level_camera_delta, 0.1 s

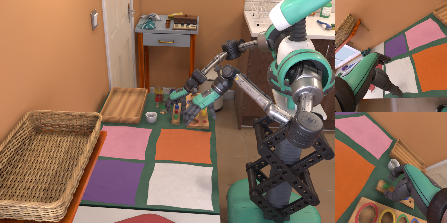R 49 935 1550, -1 100 0, -100 -1 9, 38, tips 15 20 124, 23 73 125, 7 73 125, -10 41 65, -22 39 59. L 133 747 1186, 0 100 0, 98 0 20, 96, tips 15 12 123, 21 -106 124, 4 -106 125, -13 -107 122, -28 -104 102. Base. Camera 1782, 0 52 86, 100 -1 0

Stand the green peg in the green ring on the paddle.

R500502500500500500499t500500500m500501500r500500500l500500500 L500500500 B500500500
